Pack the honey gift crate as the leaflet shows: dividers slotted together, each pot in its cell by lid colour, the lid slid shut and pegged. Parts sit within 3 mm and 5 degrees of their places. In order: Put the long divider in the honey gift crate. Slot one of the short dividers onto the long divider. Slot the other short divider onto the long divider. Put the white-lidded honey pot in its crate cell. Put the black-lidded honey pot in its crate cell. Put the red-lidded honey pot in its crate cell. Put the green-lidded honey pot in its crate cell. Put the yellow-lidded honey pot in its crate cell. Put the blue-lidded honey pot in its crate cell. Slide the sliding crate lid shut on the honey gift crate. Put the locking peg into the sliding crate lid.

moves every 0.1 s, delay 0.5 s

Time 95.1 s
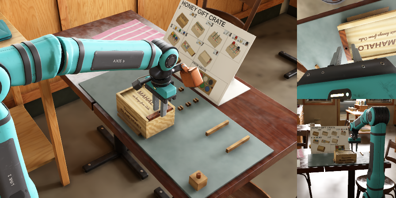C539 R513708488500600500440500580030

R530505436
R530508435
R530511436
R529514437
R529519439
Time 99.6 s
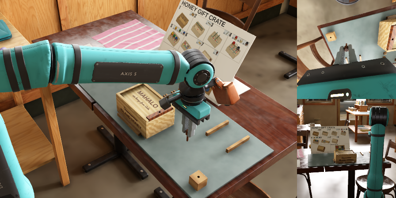C539 R532694449500600499440501580014

R474516550
R480520537
R488517522
R494511511
hold
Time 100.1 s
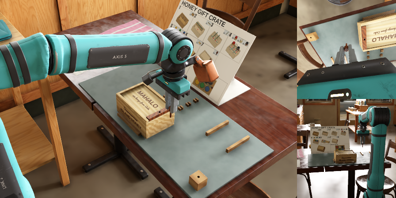C539 R519693476500600499440501580014

hold
hold
hold
hold
hold
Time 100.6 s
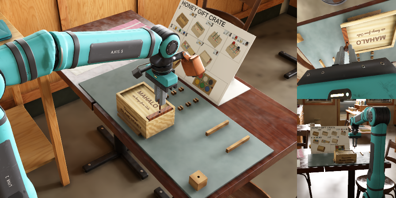C539 R513699488500600500440500580014

R499499499
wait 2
R499502499
R499505498
R499509498
R499511499
R500513500
R500514500
R499514499
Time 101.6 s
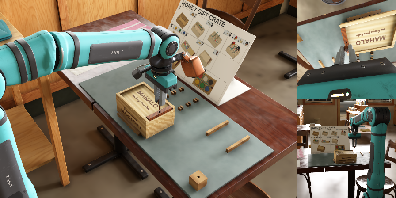C539 R513700488500600500440500580014

R499514499
R499511499
R499508500
R499505500
hold
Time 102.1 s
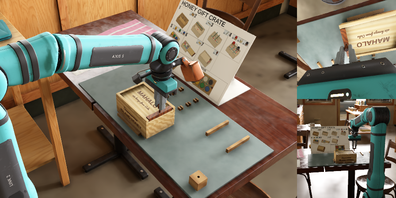C539 R513705488500600500440500580014

hold
hold
R499499499500500500519
hold
hold
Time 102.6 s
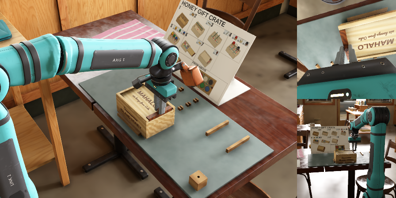C539 R513709488500600500440500580014

hold
R500496500500500500514
R500482500
R500464500500500500519
R499444499
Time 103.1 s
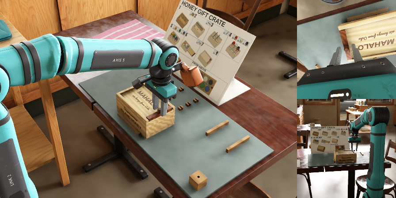C539 R513709488500600500440500580033

R499433499500500500514
R499431499
R499438500
R499457500
R499476500
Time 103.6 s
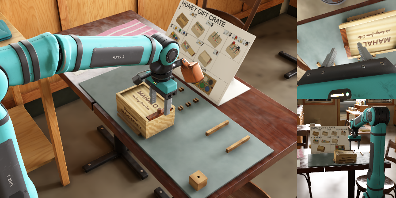C539 R513703488500600500440500580066

hold
hold
hold
hold
hold
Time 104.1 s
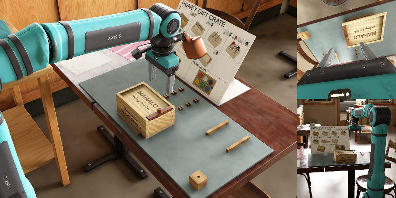C539 R513680488500600500440500580080

hold
hold
hold
hold
hold
